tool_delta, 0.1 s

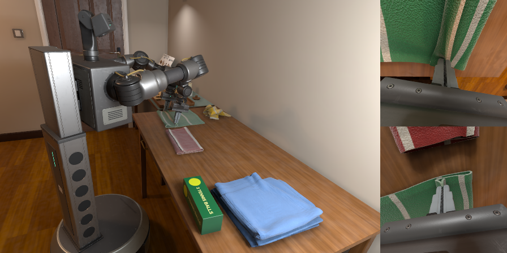R -58 558 1323, -21 97 -8, -91 -22 -36, 3. L -147 558 1538, -21 97 -8, -91 -22 -36, 3. Base. Camera 1353, 2 41 91, 100 -6 0

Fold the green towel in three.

R500499502500500500498 L500499503500500500497 B500500500
